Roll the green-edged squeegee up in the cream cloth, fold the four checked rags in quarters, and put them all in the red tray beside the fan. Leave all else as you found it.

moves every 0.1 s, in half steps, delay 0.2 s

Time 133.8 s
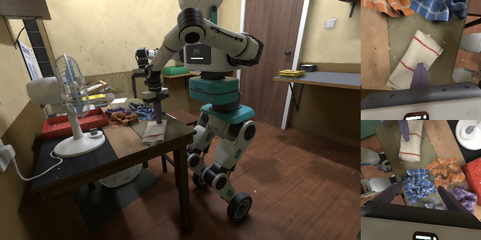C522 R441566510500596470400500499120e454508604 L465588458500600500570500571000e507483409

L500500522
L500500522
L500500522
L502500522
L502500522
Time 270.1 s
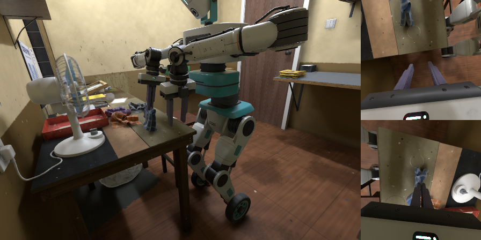C522 R453568461480597488418477448003e432512535 L490570414489598517585500553051e563493369

R430478544495500507500
R426482547498500506500e496480576
R424482546497500507500
R424482546497500507500
R426482548495500507500
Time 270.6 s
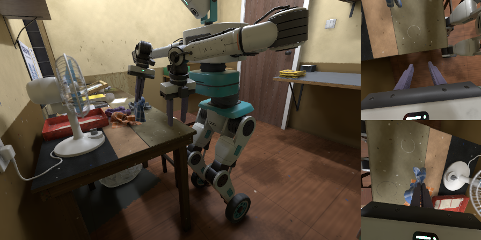C522 R436560471475596484419470449003e430507551 L490570414489598517585500553051e563493369

R424480548495500507500
R424480548497500507500
R424482548497502507500
R422486541495502509500
R420490535495500509500
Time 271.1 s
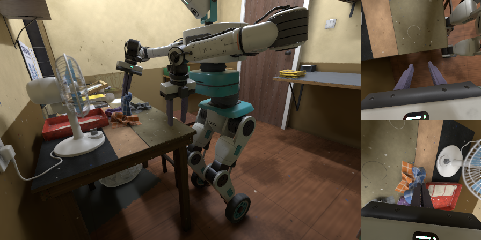C522 R415554484469593481421464450003e433504570 L490570414489598517585500553051e563493369

R414496529494500510500
R410498523493500512500
R409498520492500514500
R411500519492500514500
R411500519493500512500e505496510
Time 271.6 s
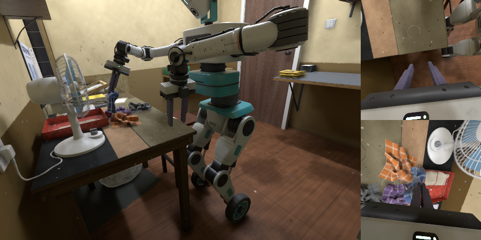C522 R391552493461589475425454453003e437504581 L490570414489598517585500553051e563493369

R410500521493502512500
R410498521491502512500
R412500517491500512500
R418504507492500514500
R425508495492500514500
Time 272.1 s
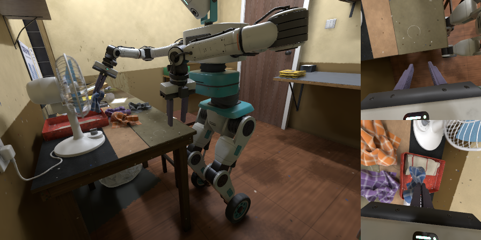C522 R367553499452582470430443457003e438504583 L490570414489598517585500553051e563493369

R431512484493500512500
R437516475493500512500
R438516472493500512500
R440516472493500512500
R440516472493500512500
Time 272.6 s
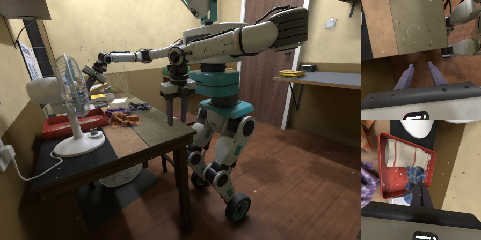C522 R347556496443574464437433460003e436508577 L490570414489598517585500553051e563493369

R442516473493502512500
R453514478495502509500
R468510483495500507500
hold
R497500497
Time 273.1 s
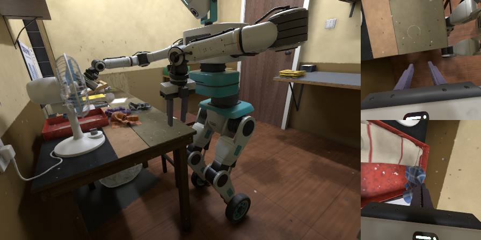C522 R332560490437567461443426464003e433512565 L490570414489598517585500553051e563493369

hold
hold
hold
hold
hold
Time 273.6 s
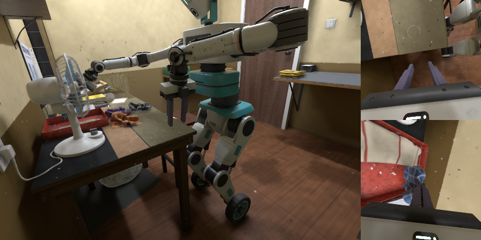C522 R330560489436566460444425465003e432513563 L490570414489598517585500553051e563493369

hold
hold
hold
hold
hold
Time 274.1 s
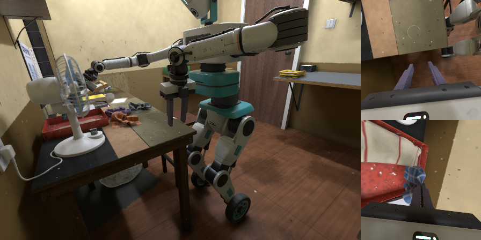C522 R331560489436566460444425465003e432513563 L490570414489598517585500553051e563493369

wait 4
R492502493497500501500
R482504485496500505500
R475508475495500509500
R468508471494500510500
R467508470494500510500
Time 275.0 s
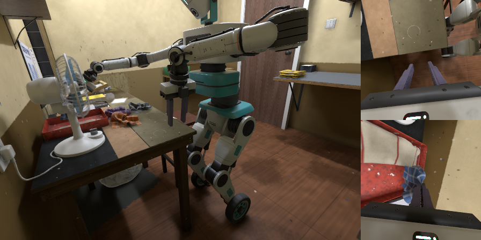C522 R329561488435564459445424466003e432513561 L490570414489598517585500553051e563493369

R470510473494500510500
R479520483
R490528494499502504500
R504526501
R513522509500500500500e500502522
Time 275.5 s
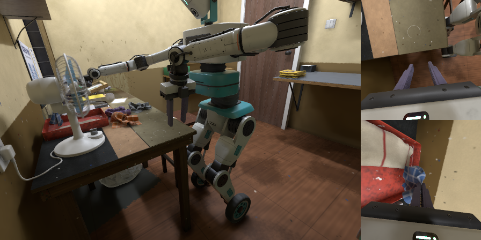C522 R321564481431557456452418470003e432517549 L490570414489598517585500553051e563493369

R520518514501500496500e501498530
R526514516502500494500
R530514518504498495500
R528512517504498495500
R526516516505500493500
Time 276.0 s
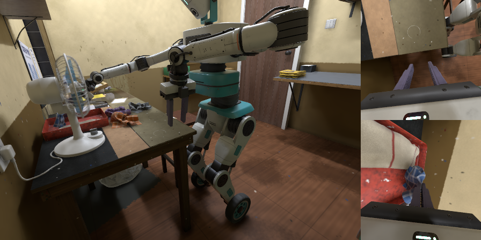C522 R325570483431558457450419469003e432518554 L490570414489598517585500553051e563493369

R526520516505500491500
R526522516505500491500
R524522516504500491500
R523524513506500490500
R523526513506500490500
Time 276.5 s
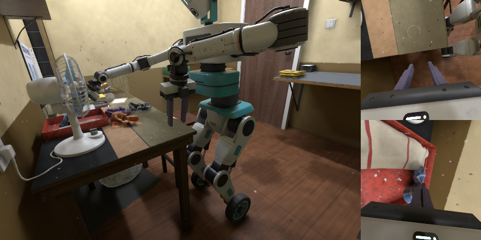C522 R332574488435564460446423466003e434519562 L490570414489598517585500553051e563493369

R521526512506500490500
R520528514507500488500
R515524510506500490500
R510516506505500493500
R505508504
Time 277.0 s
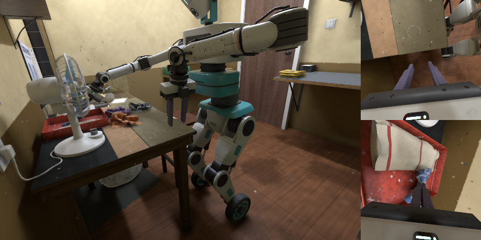C522 R338581491442573463438431462003e434519564 L490570414489598517585500553051e563493369

hold
R500500500
hold
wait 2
R500502500500496500500
R501506498501492498500
